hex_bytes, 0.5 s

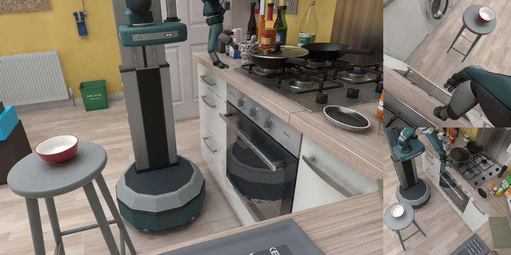R 138 227 1039, 71 70 -3, -69 69 -20, 51, tips 15 14 125, 21 80 126, 4 80 125. Camera 1255, -2 44 90, 100 5 0

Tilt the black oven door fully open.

7AC99698F800800800762800800800800800800800800800
